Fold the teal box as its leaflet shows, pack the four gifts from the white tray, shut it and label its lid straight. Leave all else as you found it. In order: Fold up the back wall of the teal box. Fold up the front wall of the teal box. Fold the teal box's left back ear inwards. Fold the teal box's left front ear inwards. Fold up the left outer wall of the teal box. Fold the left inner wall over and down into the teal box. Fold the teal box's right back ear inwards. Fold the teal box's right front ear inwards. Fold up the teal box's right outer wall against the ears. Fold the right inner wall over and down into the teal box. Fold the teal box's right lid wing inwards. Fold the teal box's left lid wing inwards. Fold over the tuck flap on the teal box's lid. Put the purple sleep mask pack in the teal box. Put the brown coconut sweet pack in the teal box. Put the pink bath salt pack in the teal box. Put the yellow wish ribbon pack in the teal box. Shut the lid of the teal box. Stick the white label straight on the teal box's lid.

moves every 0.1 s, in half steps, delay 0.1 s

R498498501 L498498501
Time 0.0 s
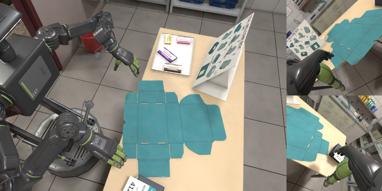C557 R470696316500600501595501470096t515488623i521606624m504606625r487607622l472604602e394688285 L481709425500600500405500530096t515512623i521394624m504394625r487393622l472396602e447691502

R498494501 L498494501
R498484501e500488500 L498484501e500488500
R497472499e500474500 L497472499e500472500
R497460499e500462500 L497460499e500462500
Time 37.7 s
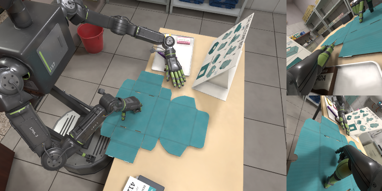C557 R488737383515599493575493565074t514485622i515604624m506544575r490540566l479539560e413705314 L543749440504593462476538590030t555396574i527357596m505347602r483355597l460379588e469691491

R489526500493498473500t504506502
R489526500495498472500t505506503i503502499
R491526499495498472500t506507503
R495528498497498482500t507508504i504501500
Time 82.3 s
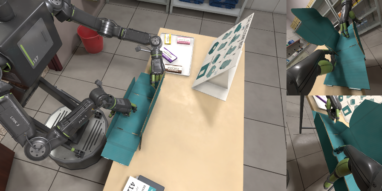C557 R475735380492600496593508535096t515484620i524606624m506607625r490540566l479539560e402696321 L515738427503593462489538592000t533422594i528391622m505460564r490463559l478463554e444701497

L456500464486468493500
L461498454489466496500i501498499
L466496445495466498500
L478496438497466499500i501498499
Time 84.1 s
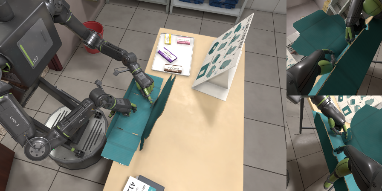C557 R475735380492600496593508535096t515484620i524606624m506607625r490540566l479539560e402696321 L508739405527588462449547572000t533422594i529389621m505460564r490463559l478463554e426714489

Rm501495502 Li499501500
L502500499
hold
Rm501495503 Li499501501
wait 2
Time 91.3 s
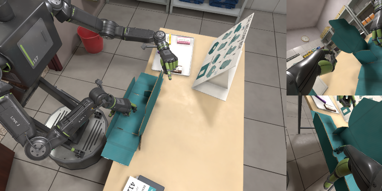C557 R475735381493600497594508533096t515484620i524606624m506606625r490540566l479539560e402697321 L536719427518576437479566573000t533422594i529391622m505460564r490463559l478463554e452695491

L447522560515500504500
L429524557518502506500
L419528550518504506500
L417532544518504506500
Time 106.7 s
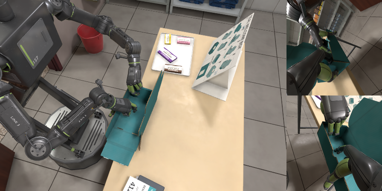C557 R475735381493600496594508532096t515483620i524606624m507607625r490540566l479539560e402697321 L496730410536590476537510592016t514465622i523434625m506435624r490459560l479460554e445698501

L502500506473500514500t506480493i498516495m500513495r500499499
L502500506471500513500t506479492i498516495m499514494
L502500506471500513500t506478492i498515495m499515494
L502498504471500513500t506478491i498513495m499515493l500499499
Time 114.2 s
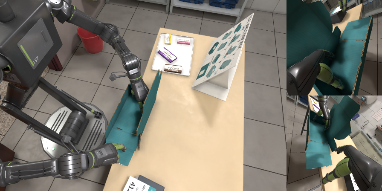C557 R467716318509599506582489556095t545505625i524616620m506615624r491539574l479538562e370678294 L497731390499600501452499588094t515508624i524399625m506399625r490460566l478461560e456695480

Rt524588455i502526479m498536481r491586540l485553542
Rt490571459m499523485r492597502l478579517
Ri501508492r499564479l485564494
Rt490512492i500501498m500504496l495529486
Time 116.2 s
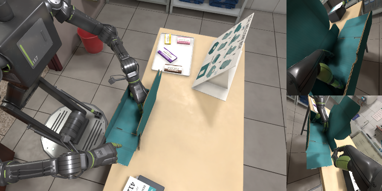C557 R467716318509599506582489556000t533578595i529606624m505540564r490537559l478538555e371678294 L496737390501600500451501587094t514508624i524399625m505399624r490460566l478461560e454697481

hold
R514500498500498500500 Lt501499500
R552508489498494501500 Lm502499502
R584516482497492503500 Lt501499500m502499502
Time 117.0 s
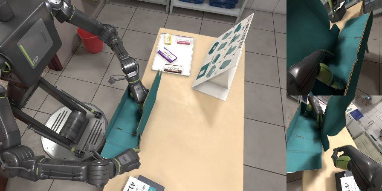C557 R491723315505600505578493563000t533578595i529606624m505540564r490537559l478538555e398681305 L496737390502600499451502587095t515509624i524399625m506400625r490460566l478461560e453697481

R538560547
R516560543499498498500 Lt501498501
R486542519501494497500
R464522496504490498500 Lm502497501
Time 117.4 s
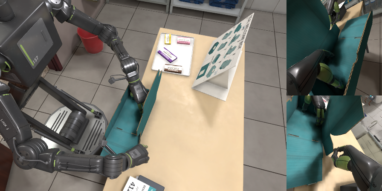C557 R494734323506600505576492565000t533578595i529606624m505540564r490537559l478538555e401685310 L496737390502600499451502587094t516508624i524399625m506399626r490460566l478461560e453697481

R454512489509484501500 Lt500498500
R455510497515480500500
R461514506520478500500 L493524503
R465516519524482494500i500504497
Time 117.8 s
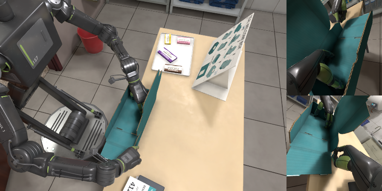C557 R485737322505599516566485573000t533578595i528606624m505540564r490537559l478538555e397688309 L496737390502600499450502587095t515508624i524399625m507399625r490460566l478461560e453697481

R467514534522494484500i500504497e450530495
R467512540517508478500i501505496
R472508542512520477500 Lt500497501m501496501
R477504543508526479500i502504496
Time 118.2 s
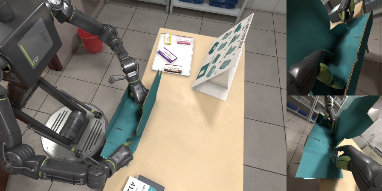C557 R479740330520594528566466567000t533578595i528608622m505540564r490537559l478538555e383695308 L496737390502600499450502587095t515508624i524399625m506399625r490460566l478461560e453697481

R479504544507528480500i502505495 Lt500497501
R485506546506530482500 Lt500497501
R492504551503532488500i502506496 Lt500497501
R498502557503534492500i501502499
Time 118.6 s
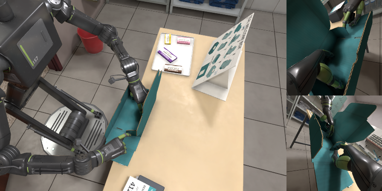C557 R476741340537590524575456549000t533578595i529612618m505540564r490537559l478538555e368700310 L496737390502600499450502587094t515508624i524399625m506399625r490460566l478461560e453697481

R507500558502532495500i501501501 Lm502496500
R516496558503528497500i501499502e490546554
R527496554501528497500
R531500543500530500500i500499501
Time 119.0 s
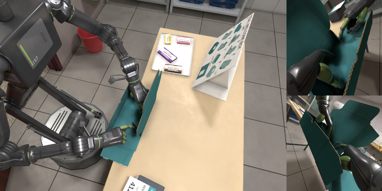C557 R479740352544588517583453531000t533578595i530611619m505540564r490537559l478538555e365709321 L496737390502600499450501587094t515507625i524399625m506399625r490460566l478461560e453697481

R528500525500522500500
R519500509498512501500i500500501
R516502502498506501500i500502500 Lm502497501
hold
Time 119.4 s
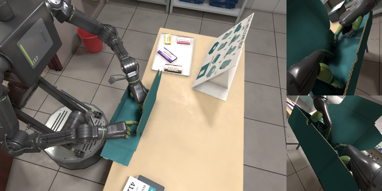C557 R484740355546588511586453521000t533578595i530611620m505540564r490537559l478538555e368716332 L496737390501600499450501587094t515507625i524399625m506398625r490460566l478461560e454697481

R486500488500494500500i499499501 Lt500499500
R464498476500486500500
R462496466501480497500e471454421
R473498462502474495500e486438410 Lm502497501
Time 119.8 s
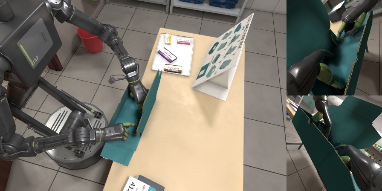C557 R478740352545588515583452528000t533578595i529610621m505540564r490537559l478538555e364710322 L496737390501600499450501587094t515507624i524399625m506398625r490460566l478461560e454697481

R484498452503474497500e500436418 Lm502497501
R492496447502476499500e508456449 Lm502497502
R493492449501474502500e509478476
R486490452501476502500e504486485
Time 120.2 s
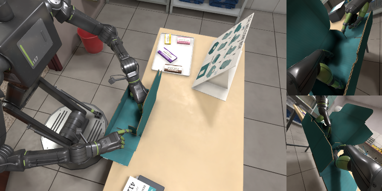C557 R476739341543587525575451543000t533578595i529610621m505540564r490537559l478538555e364701310 L496737390502600499450502587094t515508624i524399625m506399625r490460566l478461560e453697481

R470490456499482503500
R440490462496492506500
R412492468495500509500
R402494474495502509500
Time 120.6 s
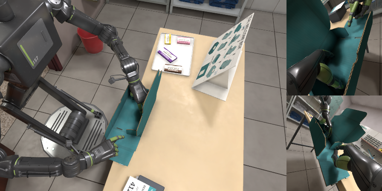C557 R463737332538589525574455550000t533578595i529610621m505540564r490537559l478538555e355694305 L496736390502600499450502587094t515508624i524399625m506399626r490460566l478461560e453697481

R403496481495504509500
R406502499495506509500
R412508522493508509500e435426476
R424512541494508511500e460422472 Lt501498501m501496500
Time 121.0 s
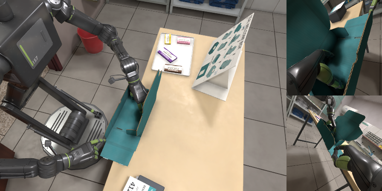C557 R442738332533592520579461548000t533578595i529610621m505540564r490537559l478538555e338680299 L496736390502600499450502587094t515508624i524399625m506399626r490460566l478461560e453697481

R443514555496508511500e485438476
R485512561e501502502
R522508562e505568533
R529504548
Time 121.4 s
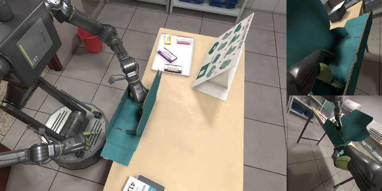C557 R437740344530594517582466546000t533578595i529610621m505540564r490537559l478538555e336680300 L496737390502600499450502587094t515507625i524399625m506398625r490460566l478461560e453697481

R516502522 Lm502496501
R506500504 Lt501499500
R502500499500500500500
hold
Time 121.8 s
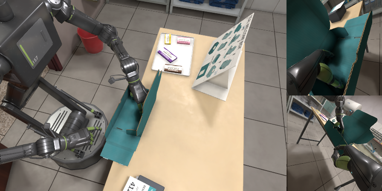C557 R438740347530594517582466546000t533578595i529610621m505540564r490537559l478538555e337685302 L496737390502600499450502587094t515507624i524399625m506398625r490460566l478461560e453697481

R518502486501498497500
R545506459502494495500e542492480
R573506443502488495500e559516490
R591500454503478497500e580546509
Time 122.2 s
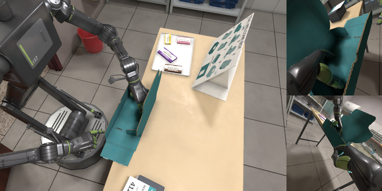C557 R447742340531593519579463549000t533578595i529610621m505540564r490537559l478538555e345685300 L496737390502600499450502587094t515507624i524399625m506398625r490460566l478461560e454697481

R592492480502468499500 Lm503497500
R581488500500464500500 Lt501499500
R567488515500464500500 Lm503497501
R557488526500462500500 Lm502497501
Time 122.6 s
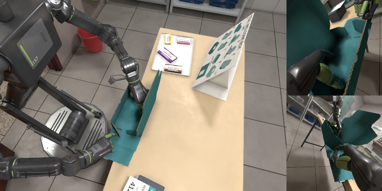C557 R464740339526592528563462568000t533578595i529608622m505540564r490537559l478538555e365695305 L496737390502600499450501587095t515508624i524399625m507399625r490460566l478461560e454697481

R547488534500462500500i499502499
R539490540498464501500
R529492547498464501500i500503499
R518494551500464500500i501503499 Lt500498501
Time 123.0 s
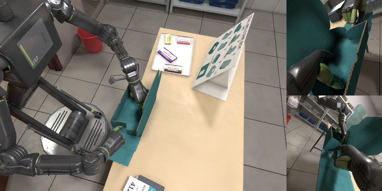C557 R473738348517593534541462583000t533578595i528609622m505540564r490537559l478538555e384696310 L496737390502600499450502587095t515508624i524399625m507399625r490460566l478461560e454697481

R507496547500470500500i501503499
R498498531500482500500
R493500518500492500500i501502499
R492500512500496500500 Lm501497502
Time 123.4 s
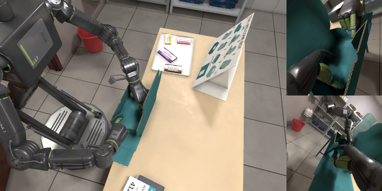C557 R473738355512592536528462588000t533578595i528611621m505540564r490537559l478538555e390696313 L496737390502600499450502587094t516508624i524399625m507399625r490460566l478461560e454697481

R496500502501500502500
R508500477501508502500
R513498453500516500500
R503496446499520498500i501500500
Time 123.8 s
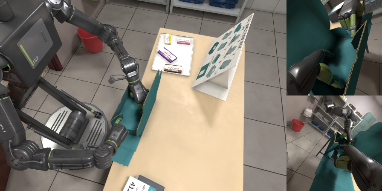C557 R474738351513592536532462587000t533578595i529612621m505540564r490537559l478538555e389696312 L496736390502600499450502587094t516507625i524399625m506397626r490460566l478461560e454697481

R491498447500524500500i501499500 Lt499499500
R474500455500524500500i500499501
R462500462500526500500e427492472
R451502473501530497500e412490472 Lm502500500
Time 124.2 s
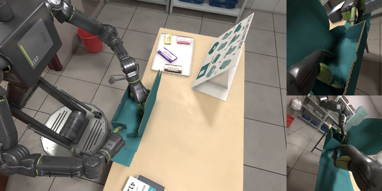C557 R469738340520592533548462579000t533578595i529611621m505540564r490537559l478538555e377695307 L496736390502600499450502587095t516507624i524399625m506397626r490460566l478461560e453697481

R443504483504532494500i500499500 Lt499499500
R435506495509532492500
R431508501509532492500 Lm502501501
R431508501509532490500 Lt499499500
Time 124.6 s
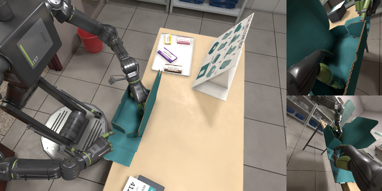C557 R456739338532590531564455563000t533578595i529610621m505540564r490537559l478538555e354693304 L496737390501600499450501587095t515507624i524399625m506397625r490460566l478461560e454697481

R434510504511530489500 Lm502502501
R440518506511530489500 Lt499498500
R454532509508532488500 Lt499497500
R473550514507532486500 Lt499496501m502503502
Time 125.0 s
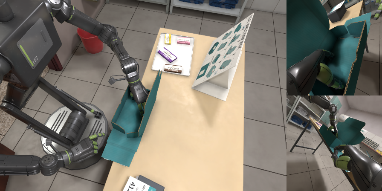C557 R444743338547584527572446543000t533578595i529610621m505540564r490537559l478538555e334694311 L496737390501600500450501587095t515508624i524399625m506397625r490460566l478461560e454697481

R489564520509530485500
R499572522508530483500e480578626 Lt499496501m503504502
R502560521505524487500e493558610 Lm503505502
R501532513502512495500
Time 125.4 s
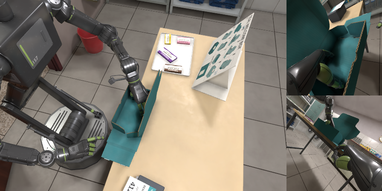C557 R442756342561576520573436524000t533578595i529610621m505540564r490537559l478538555e328709336 L496737390501600499450501587095t515507624i524399625m506396625r490460566l478461560e454697481

hold
R502500499 Lm502506501
Lm502507501
hold
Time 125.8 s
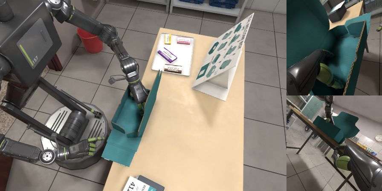C557 R443757342562576520573435523000t533578595i529610621m505540564r490537559l478538555e329710338 L496737390502600499450501587095t515507624i524399625m506397625r490460566l478461560e454697481

Lm502507501
R504500498 Lm502508502
hold
hold
Lt498496501m502509502
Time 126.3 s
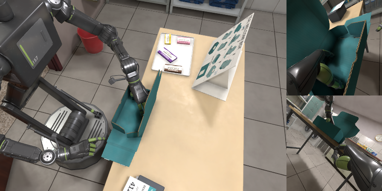C557 R443757342562576520573435523000t533578595i529610621m505540564r490537559l478538555e329710338 L496737390502600499450501587095t515508624i524399625m506397625r490460566l478461560e454697481

hold
R504500500
R524500496499500498500 Lm502510501
R549500492501498497500
R558496493503498497500
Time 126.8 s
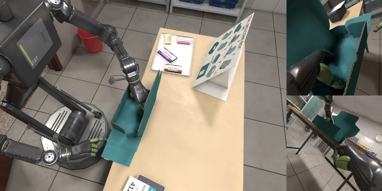C557 R448757341562575520572434523000t533578595i529610621m505540564r490537559l478538555e334712337 L496737390501600499450501587095t514508624i524399625m507398625r490460566l478461560e454697481

R553490492502496495500 Lm502509502
R534472494501492497500
R517450495500488500500
R513444494500478500500i499501500e516470435 Lt499495501
